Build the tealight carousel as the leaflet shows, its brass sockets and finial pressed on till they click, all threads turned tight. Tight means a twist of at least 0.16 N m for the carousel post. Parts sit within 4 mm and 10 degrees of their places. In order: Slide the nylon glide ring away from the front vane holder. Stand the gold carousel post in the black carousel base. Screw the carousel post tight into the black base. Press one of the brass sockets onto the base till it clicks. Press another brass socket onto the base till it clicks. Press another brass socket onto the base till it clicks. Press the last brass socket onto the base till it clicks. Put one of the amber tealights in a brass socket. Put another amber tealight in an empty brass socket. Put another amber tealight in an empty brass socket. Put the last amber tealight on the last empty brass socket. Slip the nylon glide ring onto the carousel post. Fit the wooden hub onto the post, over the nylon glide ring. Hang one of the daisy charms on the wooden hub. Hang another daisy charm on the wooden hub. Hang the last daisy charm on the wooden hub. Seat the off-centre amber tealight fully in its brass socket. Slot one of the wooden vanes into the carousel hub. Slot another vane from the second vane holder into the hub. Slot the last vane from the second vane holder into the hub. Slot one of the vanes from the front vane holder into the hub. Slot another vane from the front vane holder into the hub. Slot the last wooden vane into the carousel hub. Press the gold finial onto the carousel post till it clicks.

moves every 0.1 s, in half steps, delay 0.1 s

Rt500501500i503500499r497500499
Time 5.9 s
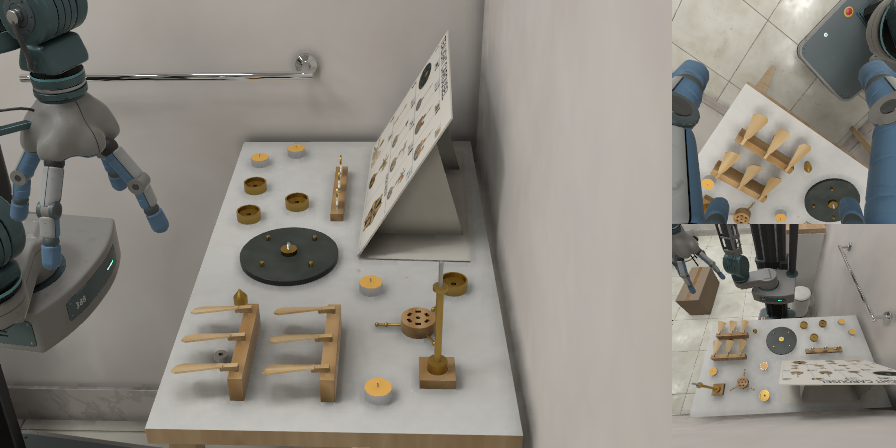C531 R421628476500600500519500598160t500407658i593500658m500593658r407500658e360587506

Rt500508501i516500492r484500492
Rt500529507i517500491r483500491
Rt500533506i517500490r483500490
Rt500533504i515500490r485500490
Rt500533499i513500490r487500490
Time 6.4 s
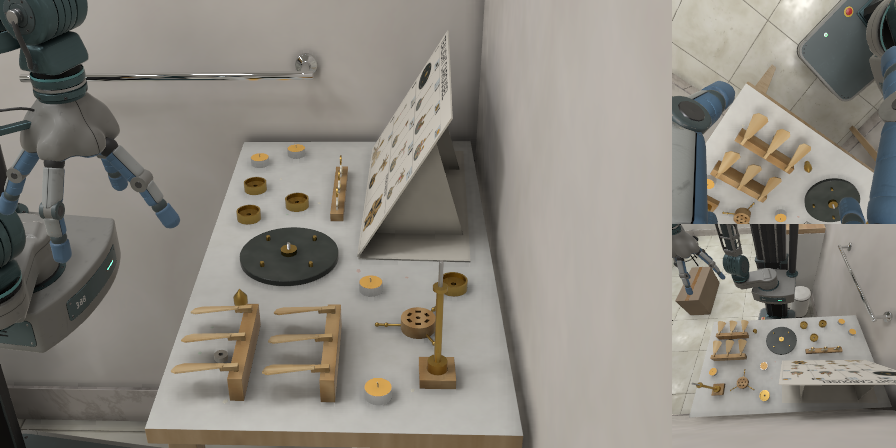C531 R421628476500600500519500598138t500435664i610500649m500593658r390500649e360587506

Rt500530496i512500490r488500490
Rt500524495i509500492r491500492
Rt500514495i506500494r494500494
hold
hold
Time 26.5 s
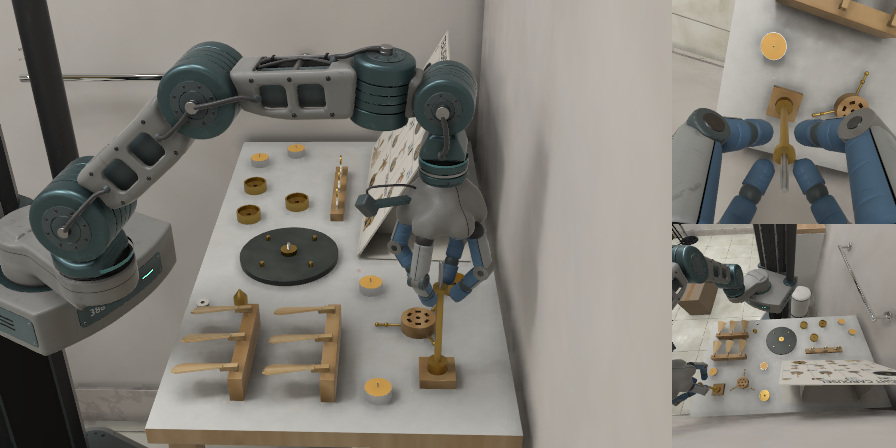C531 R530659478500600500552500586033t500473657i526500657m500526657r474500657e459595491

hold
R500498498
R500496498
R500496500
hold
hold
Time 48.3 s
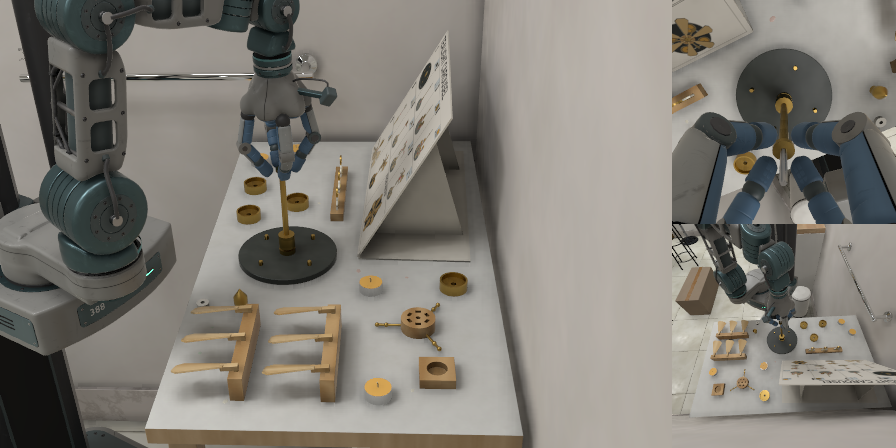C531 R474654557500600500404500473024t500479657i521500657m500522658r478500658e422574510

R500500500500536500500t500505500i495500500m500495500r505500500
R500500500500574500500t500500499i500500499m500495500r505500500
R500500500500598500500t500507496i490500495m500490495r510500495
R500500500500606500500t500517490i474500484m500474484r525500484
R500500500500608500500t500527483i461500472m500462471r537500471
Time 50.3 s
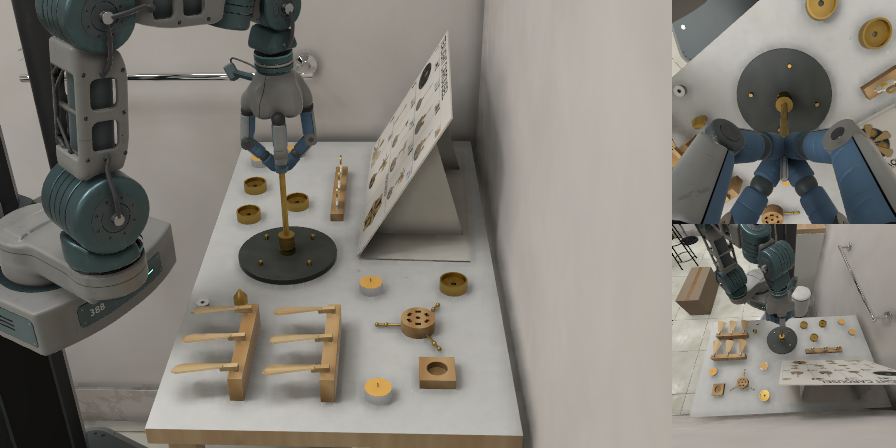C531 R474653557500600500600500501001t500490653i510500654m500510654r491500654e422574510

R500508502500608502500
R500508502500606500500
R500508502500606500500
R500508502500606500500
R500508500500606500500
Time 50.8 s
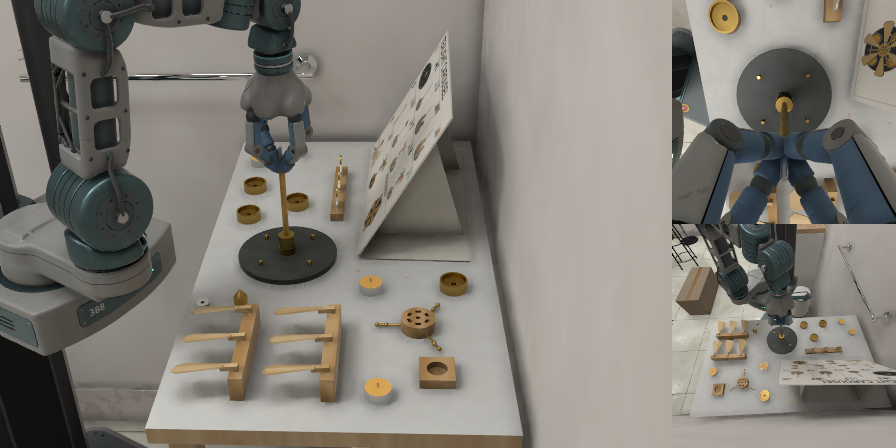C531 R474653557500600500557500418001t500490653i510500654m500510654r491500654e422574510

R500508500500608500500t500520486i468500474m500469474r531500474
R500508500500608500500
R500508500500606500500
R500508500500580500500
R500508500500538500500
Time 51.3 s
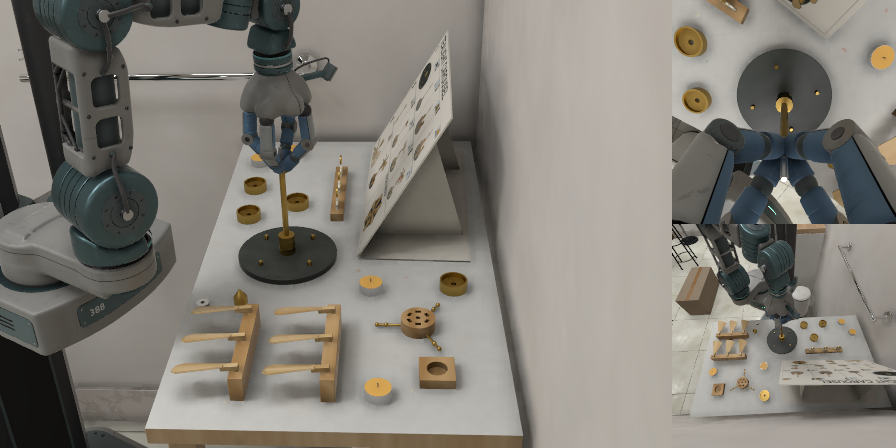C531 R474653557500600500464501407001t500489654i510500654m500510654r490500654e421574510

R500508500500510500500
hold
hold
R500504500t500520487i469500475m500469475r530500475
R500502500498496502500t500511493i479500485m500480486r519500486
R502500500500494502500t500495500i501500498m500501498r498500498
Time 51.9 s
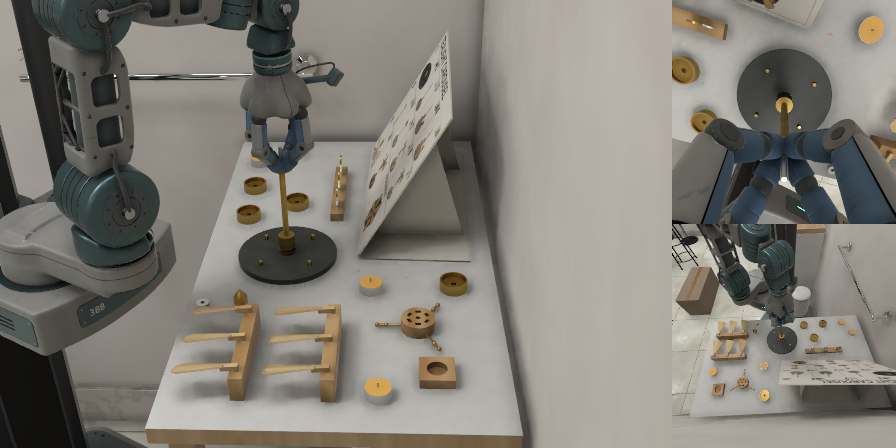C531 R474653557501600500448501414001t500489654i511500654m500510654r490500654e421574510

R500502500500492500500t500485503i515500503m500516503r484500503
R500506500500488500500t500482505i518500504m500519504r481500505
R502510500500478500500t500484505i518500505m500520505r480500505
R502508500500446500500t500494501i509500502m500509502r492500502
R500504500500412500500t500500499i502500500m500502500
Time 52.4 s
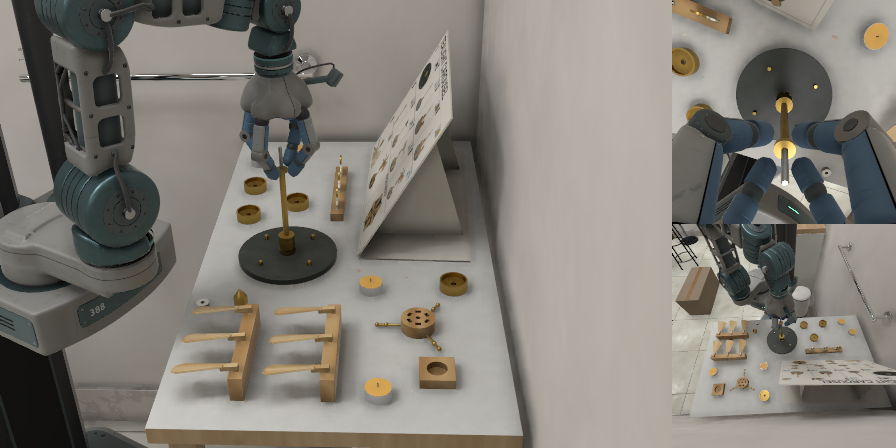C531 R474654557500600500457500410034t500473658i525500657m500526657r474500657e421574511

R500500500500396500500t500502500m500498500r502500500
R500500500500394500500t500501500
R500500500500392500500i499500500
R500500500500392500500
R500500500500394500500
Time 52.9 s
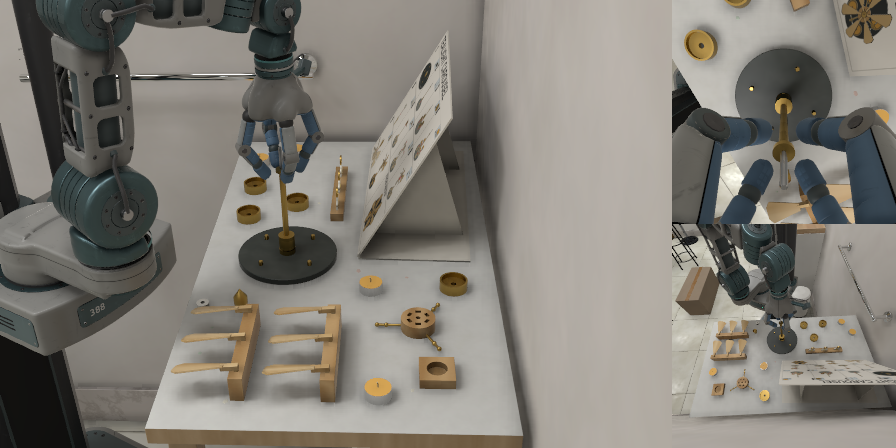C531 R474655557500600500544500410035t500473657i528500657m500527658r473500658e422574511

R500500500500394500500
R500500500500392500500
R500500500500392500500
R500500498500394500500
R500500498500394500500
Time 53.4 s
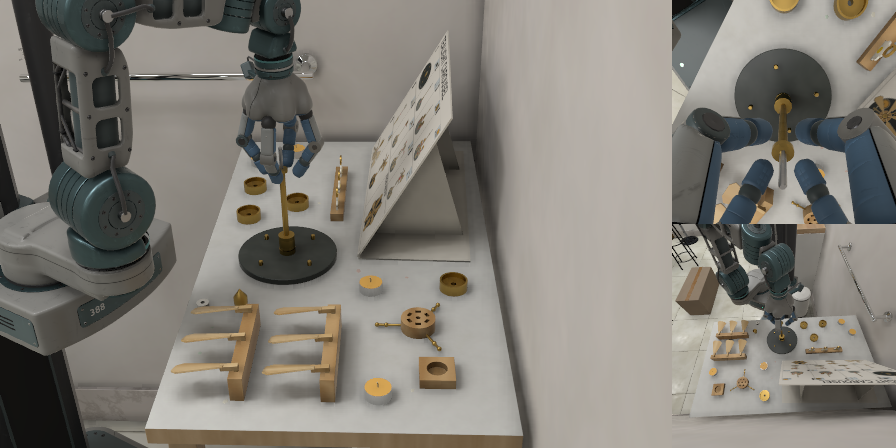C531 R474655558500600500599500486035t500473657i527500657m500527658r473500658e422574510

R500500500500394500500
R500500502498394500500
R500500500498392500500
R500500500500392500500
R500500500500394500500
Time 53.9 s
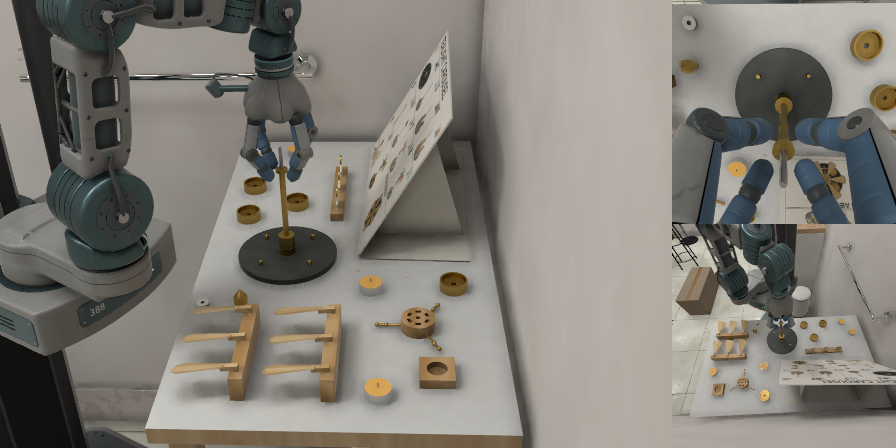C531 R474655557500600500567500574035t500473657i527500657m500527658r473500658e422574510

R500500500500394500500
R498500500500394500500
R500500500500394500500
R500500500500392500500
R500500500500392500500
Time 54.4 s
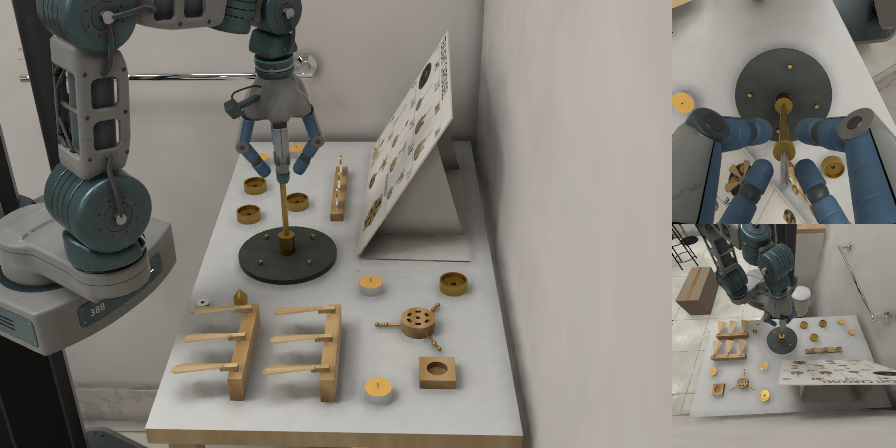C531 R474655557500600500477500597035t500473657i527500657m500527658r473500658e422574510

R500500500500394498500
R500500500500394498500
R498500500500392500500
R500500500500392500500
R500500500500394500500
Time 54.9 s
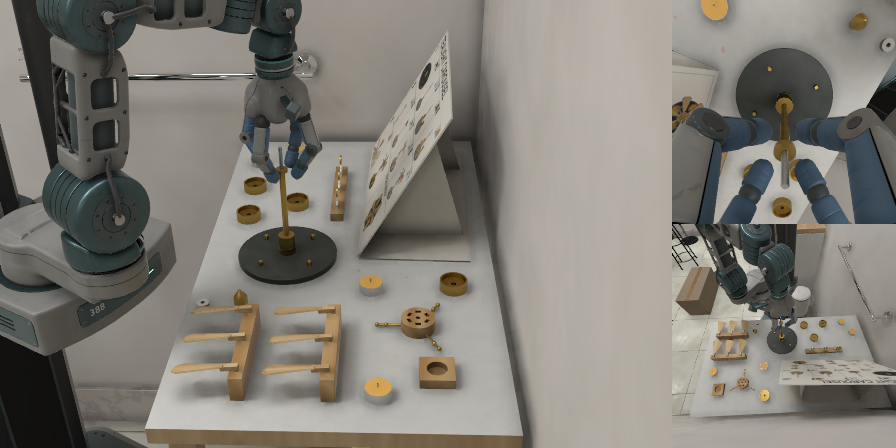C531 R474655557500600500406500535035t500473657i527500657m500527658r473500658e422574510

R500500500500402500500
R500500500500436500500
hold
hold
hold
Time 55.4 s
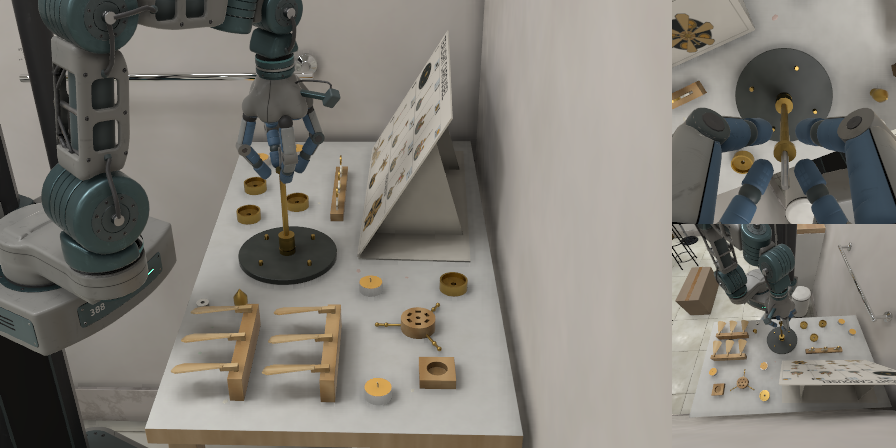C531 R474655557499600500405499469035t500473657i527500657m500527658r473500658e422574510

R500498498500502498500t500505500i495500500m500495500r506500500
R498498498500504498500
R498500498500506498500i495500500m500494500r506500500
R500500500500508500500t500505500i495500500m500494500r506500500
R500500500500510500500t500505500i495500500m500494500r506500500
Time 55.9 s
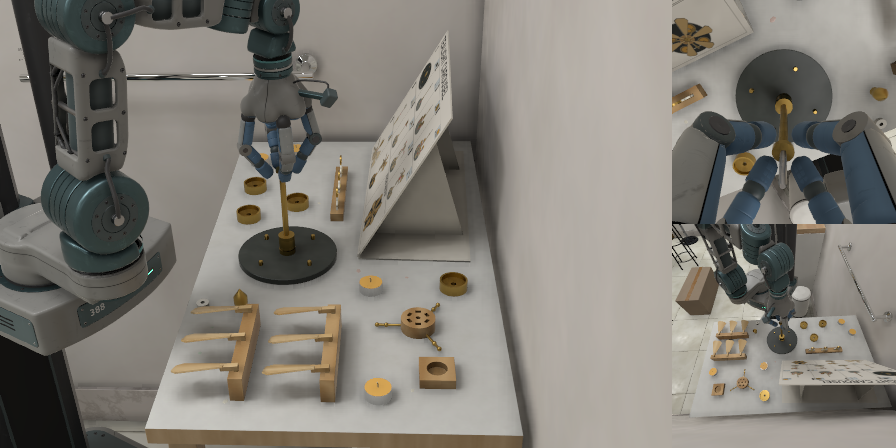C531 R474655557501600500404501472025t500478657i522500657m500522658r478500658e422574510

R500500500500520500500t500505500i495500500m500494500r506500500
R500500500500552500500t500505500i495500500m500494500r501500500
R500500500500586500500t500501500i495500500m500500499
R500500500500604500500t500506497i492500496m500490495r511500495
R500500500500606500500t500516491i476500486m500474484r528500484
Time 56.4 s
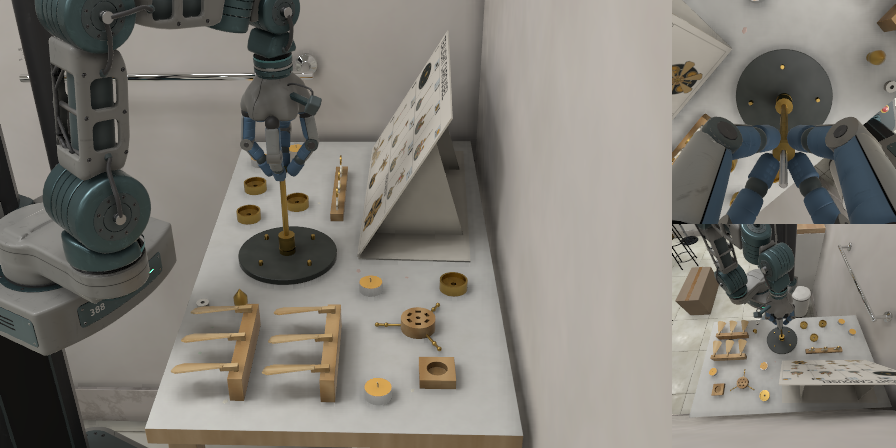C531 R474655557501600500402501519017t500482658i517500658m500518658r481500658e422574510

R500500500500606500500t500525484i464500473m500461472r541500471
R500500500500608500500t500527482i461500469m500459468r542500467
R500498500500608500500
R500498500500608500500e504504498
R500498500500606500500t500525483
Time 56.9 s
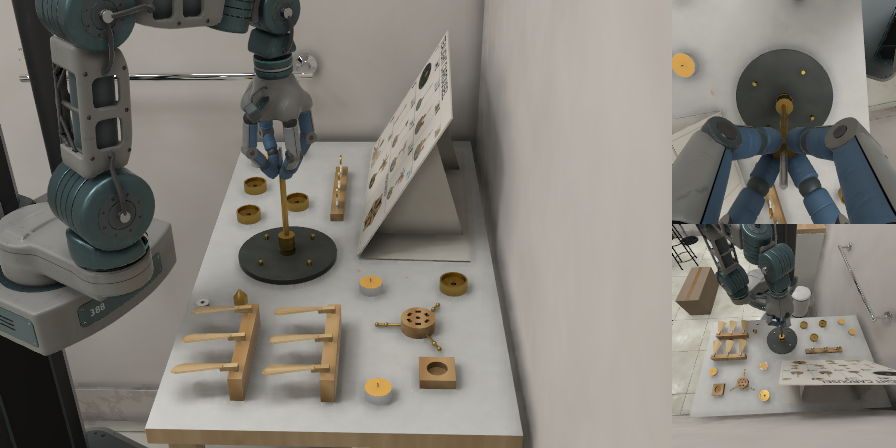C531 R474655557500600499460501592013t500484656i516500657m500516657r484500658e422574510

R500498498500606500500r541500468
R500498500500608500500
R500498500500608500500
R500498498500608500500
R500498500500608500500
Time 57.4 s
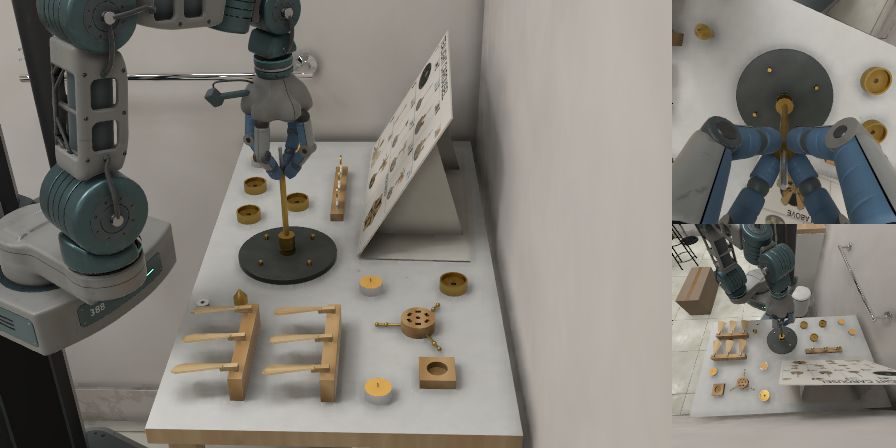C531 R474655557500600499554501584012t500484656i516500657m500516657r484500658e422574510

R500498498500606500500
R500498498502606500500
R500498498500608500500
R500498498500608500500
R500498498500608500500
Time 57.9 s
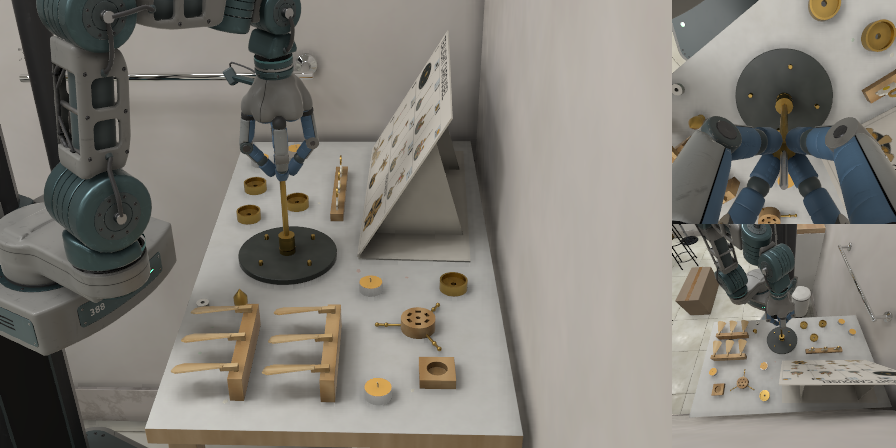C531 R474655557500600500600500503012t500484656i516500657m500516657r484500658e422574510

R500498498502606500500
R500498498502606500500
R500498498500608502500
R500498498500608502500
R500498498500608500500
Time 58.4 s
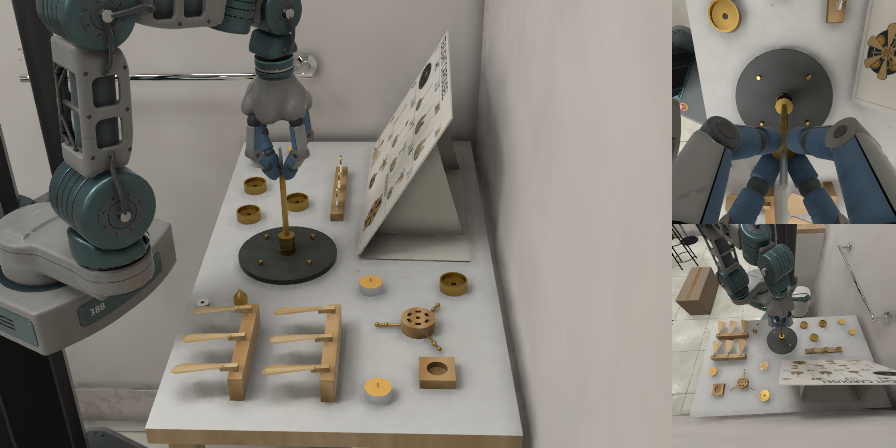C531 R474655557499600500559501419012t500484656i516500657m500516657r484500658e422574510

R498496498500608500500e500502494
R500496500500606500500
R500498498500606500500
R500498500500600498500
R498496498500564498500
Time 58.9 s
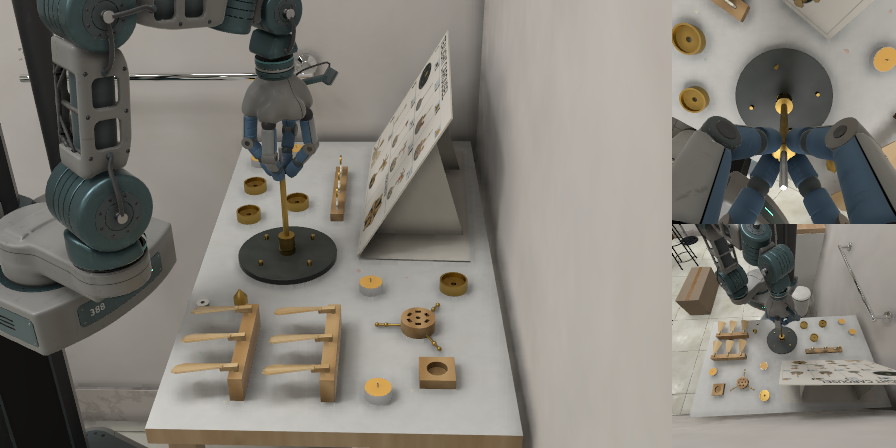C531 R474655557500600500466500406012t500484656i516500657m500516657r484500658e422574510

R498496498500524500500
R500496500500504500500
hold
Rt500523486i464501472m499462471r539501470
Rt500512494i480500488m499479488r522500488
R500496500500498500500t500500499i499500500m500499500r500500501
R500498500500496500500t500498500i502500500m500502500r498500500
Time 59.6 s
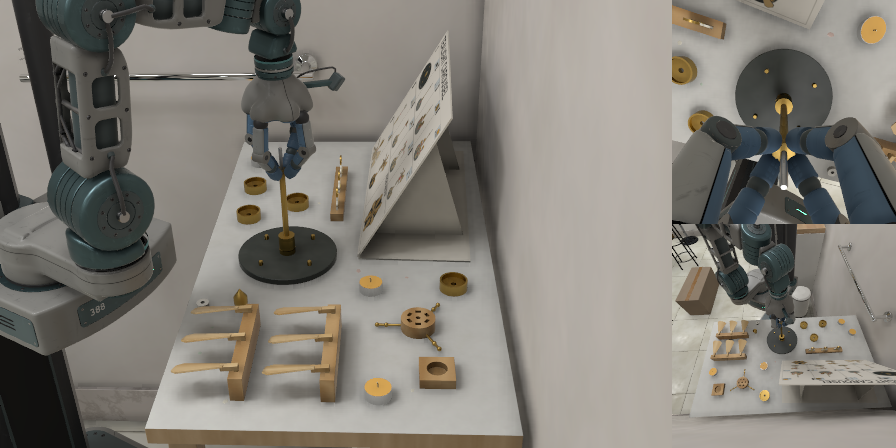C531 R474655557500600500449500414013t500484656i516500657m500516657r484500658e422574510

R500498500500496500500t500496500i504500500m500504500r496500500
R498500500500492500500m500503499r497500499
R498500500500486500500
R498500500500462500500i503500500m500503500r497500499
R500500500500428500500t500499500
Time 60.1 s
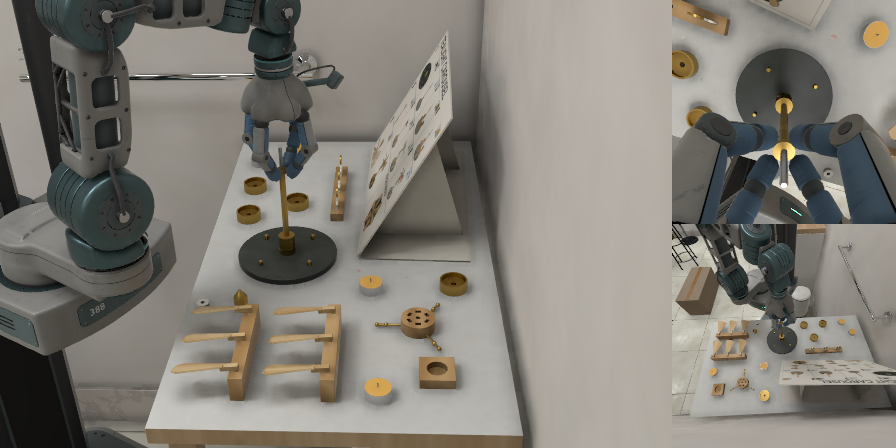C531 R474655557500600500455500411022t500479657i520500657m500520657r479500658e422574510

R500500498500404500500t500498501
R500500498500394500500
R500500500500392500500i501500500
R500500500500392500500
R500500500500394500500
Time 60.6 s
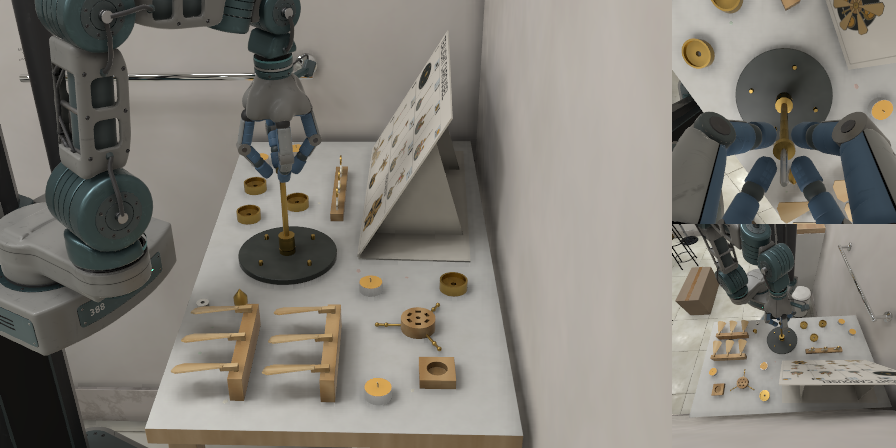C531 R474655557500600500535500406026t500478657i522500657m500523658r477500657e422574510

R500500500500394500500
R500500500500394500500
R500500500500394500500
R500500500500392500500
R500500500500392500500
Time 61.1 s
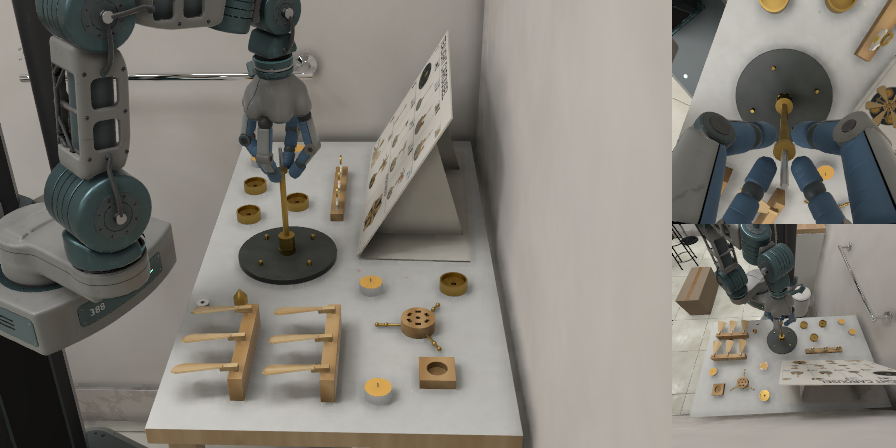C531 R474655557500600500597500475026t500478657i523500657m500523658r477500657e422574510

R500500500500394500500
R500498500498394500500
R500498500498392500500
R500500500500392500500
R500502500500394500500
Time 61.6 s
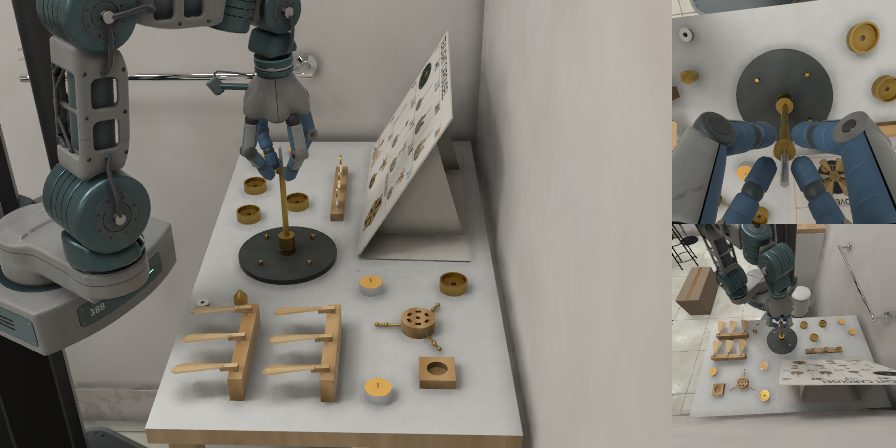C531 R474655557500600500574500567026t500478657i523500657m500523658r477500657e422574510

R500500500500394500500
R500500500500394500500
R500500500500394500500
R498500500500394500500
R500500500498392498500
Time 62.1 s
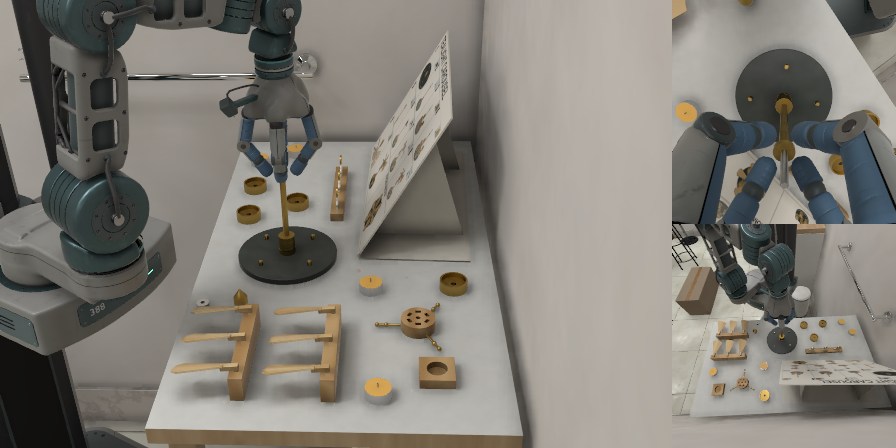C531 R474655557500600500487500599026t500478657i523500657m500523658r477500657e422574510

R500500500500392498500
R500500500500392500500
R500500500500394500500
R500500500500394500500
R498498500500394500500
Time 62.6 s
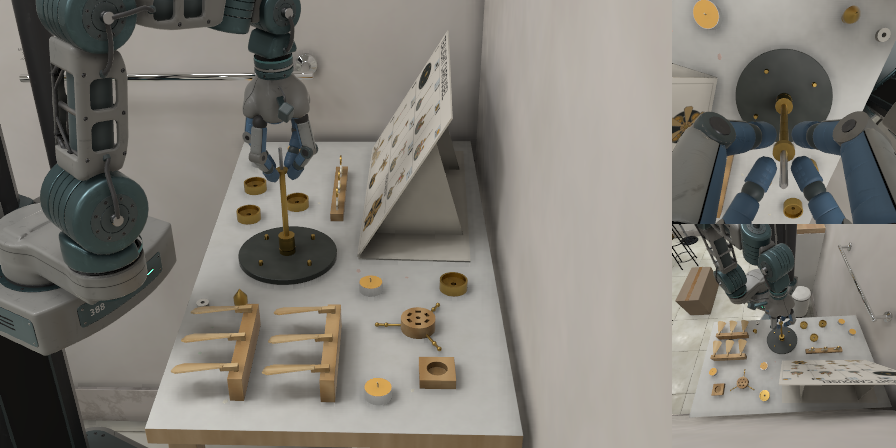C531 R474655557500600500411500545026t500478657i523500657m500523658r477500657e422574510

R500498498500394498500
R500500500500416498500
R500500500500458500500
R500500500500488500500
hold
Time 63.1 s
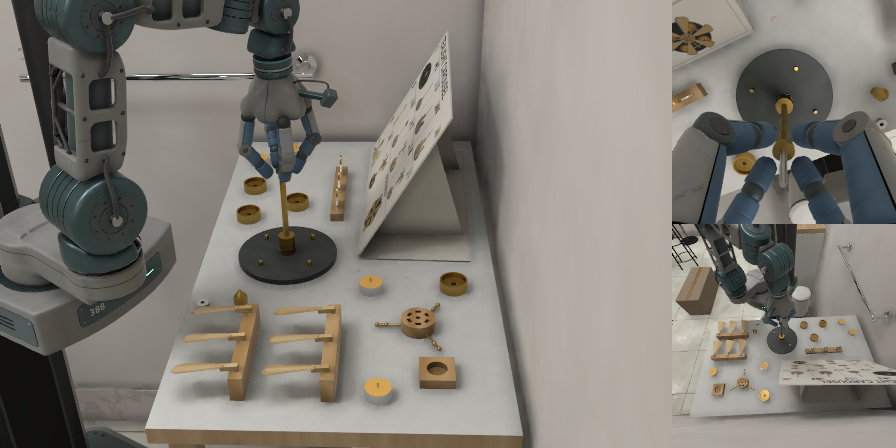C531 R474655557500600500405501470026t500478657i523500657m500523658r477500657e422574510

hold
R500502500500504502500t500505500i495500500m500495500r504500500
R500502500500506502500
R500502500500506500500t500505500m500494500r504500500
R498500500500508500500t500505500i495500500m500494500r505500500
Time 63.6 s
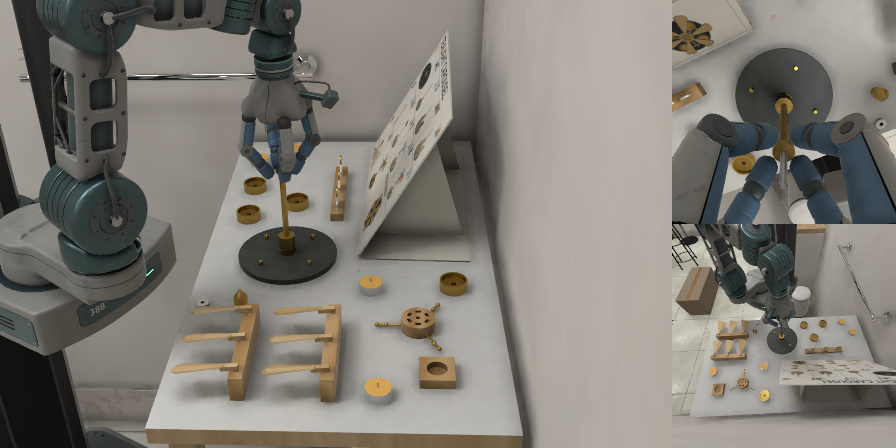C531 R474655557500600500404500471020t500481658i520500657m500520658r479500657e422574510

R498500500500510500500t500500499i495500500m500499500
R500500500500518500500t500500499i500500499r505500500
R500500500500552500500t500512494i484500492m500482491r515500492
R500500500500586500500t500523488i470500480m500467479r529500481
R500500498500604500500t500530481i459500468m500458467r539500468
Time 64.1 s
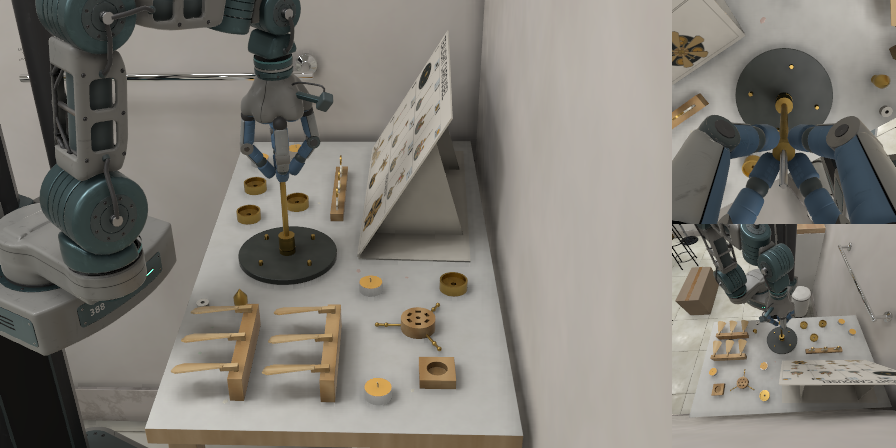C531 R474655557500600500400500491016t500482657i518500658m500517658r483500658e422574510

R500500498500606500500i460500469r538500470
R500498500500608502500t500528482
R500498498500608502500
R500498498500606500500t500527482
R498498500500606500500
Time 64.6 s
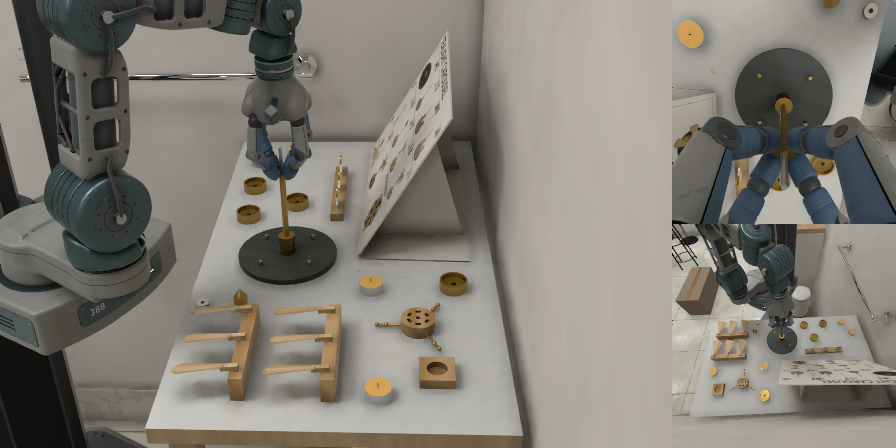C531 R474655557500600500436500577012t500484657i516500657m500516657r484500657e422574510

R498498500500608500500e502504496
R500498500500608500500
R498498498500608500500
R500498500500606502500
R498498498500606500500
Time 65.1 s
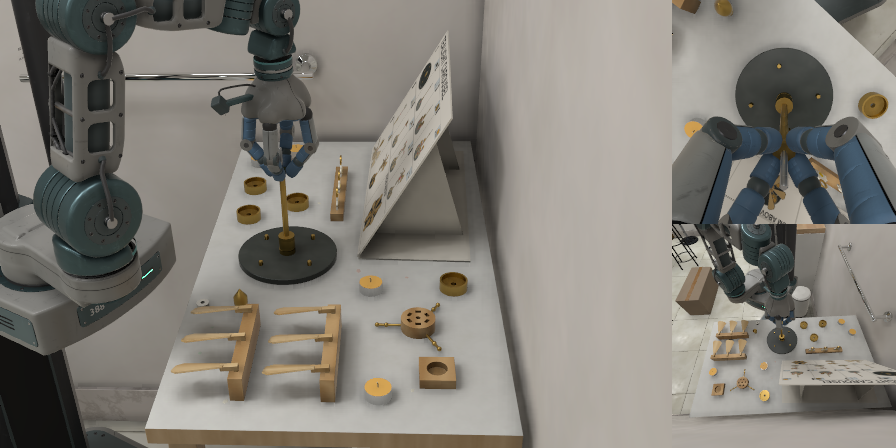C531 R474655557500600500528500596012t500484657i516500657m500516657r484500657e422575510

R498498498500608500500
R498498500500608500500
R500498500500606500500
R498498500500606500500
R498498500502608500500
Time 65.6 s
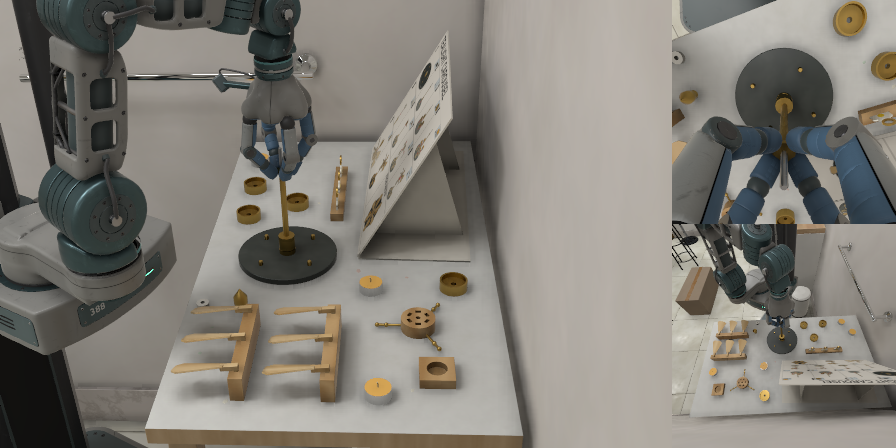C531 R474655557500600500595500532012t500484656i516500657m500516657r484500657e422574510

R500498500502608500500
R500498500500606500500
R500498500500606500500
R500498500500608500500
R498498500500608500500
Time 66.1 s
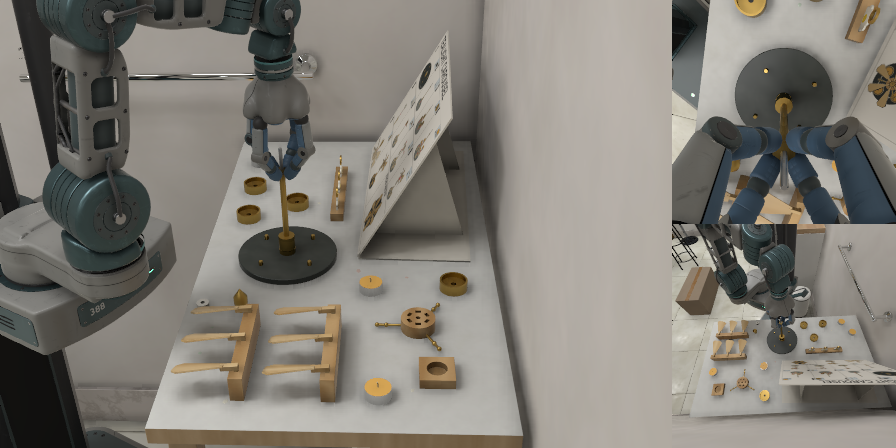C531 R474655557500600500579500439012t500484657i516500657m500516657r484500657e422574510

R500498500500606500500t500526483r538500469
R500498500500606500500
R500498500500608500500
R500498500500608500500
R500498500500600498500
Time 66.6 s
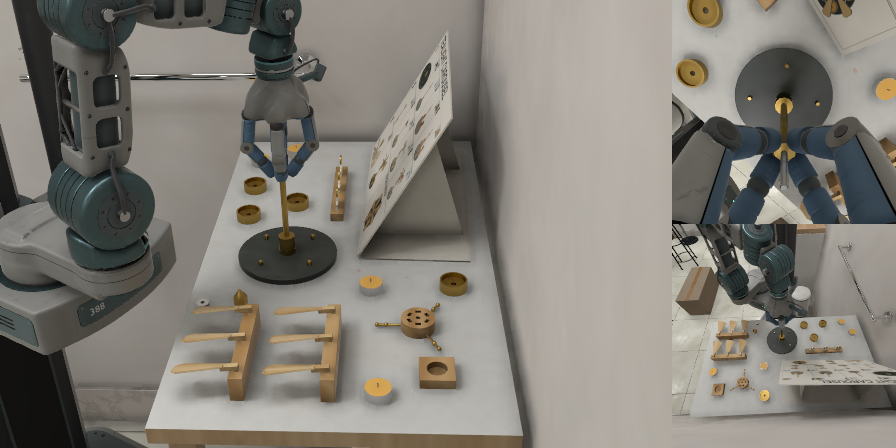C531 R474655557500600499494499400012t500484657i516500657m500516657r484500657e422574511

R500498500500564498500
hold
R500496498500504500500
hold
hold
R500498500502498500500t500514493i478500487m501477486r521500487
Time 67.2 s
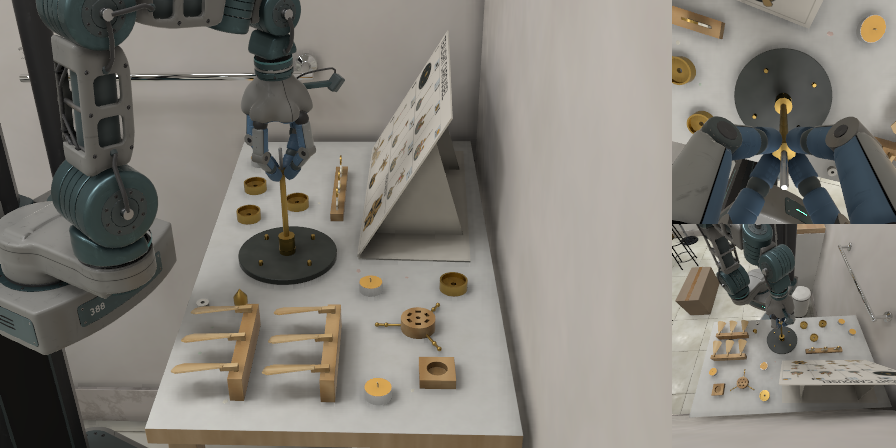C531 R474655557500600499449500414012t500484657i516500657m500516657r484500657e422574511

Rt500501500i501500500m500501500r501500500
R500498500502496500500t500498500i502500500m500502500r498500500
R500498500500494500500t500496500i504500500m500504500r496500500
R500498498500488500500t500496499i503500499m500503499r496500499
R500500500500478500500
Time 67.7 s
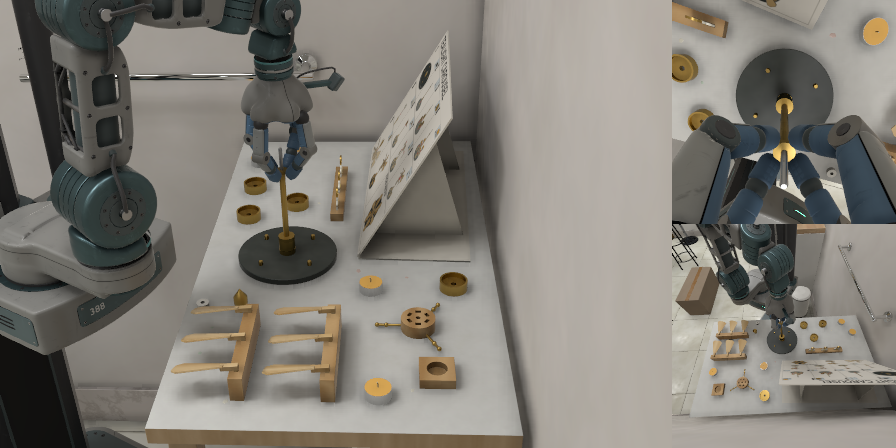C531 R474655557500600500451500413018t500481657i519500657m500519658r481500657e421574510

R500500500500446500500i502500500m500503500r498500500
R500500500500414500500
R500500500500396500500t500499501i502500501r499500501
R498500500500392500500r499500501
R498500500500392500500t500499501m500501500
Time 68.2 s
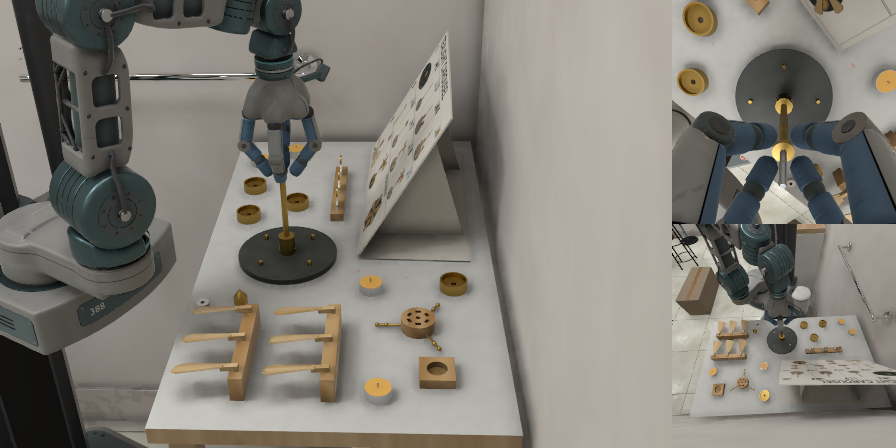C531 R474655557500600500505501400025t500478657i522500657m500522657r478500657e422574510

R500500500500394500500r499500500
R500500500500394500500
R500500500500394500500
R500500500500392500500
R500500500500392500500
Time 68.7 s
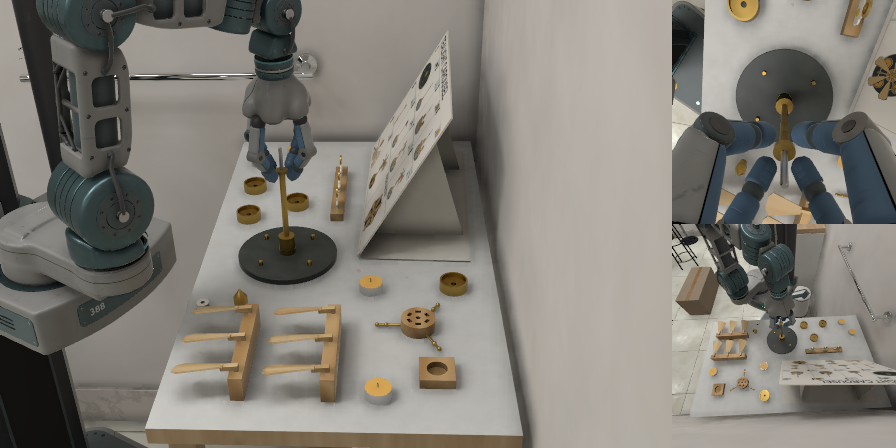C531 R474655557500600500586500448026t500477658i523500657m500523658r477500658e422574510

R500500500500394500500
R500500500500394500500
R500500500500394500500
R500500500500392500500
R500500498500392500500
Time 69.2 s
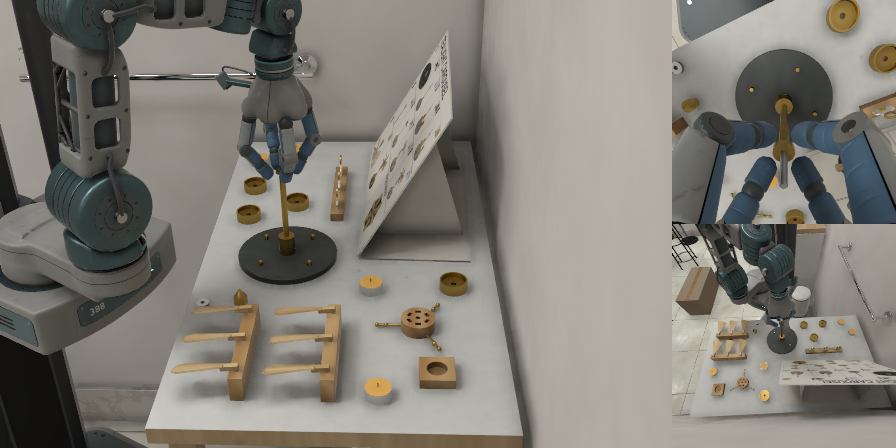C531 R474655557500600500591500542026t500477658i523500657m500523658r477500657e422574510

R500500498500394498500
R500500500500394498500
R498498502498394500500
R500500500498392500500
R500500500500392500500
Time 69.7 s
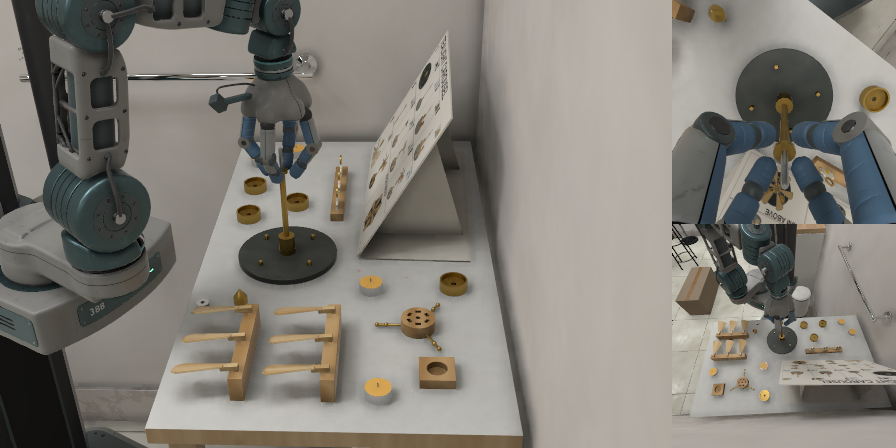C531 R474655557500600500516500599026t500477658i523500657m500523658r477500657e422574510

R500500500500394500500
R500500500500394500500
R500500500500394500500
R500500500500394500500
R500498500500392500500
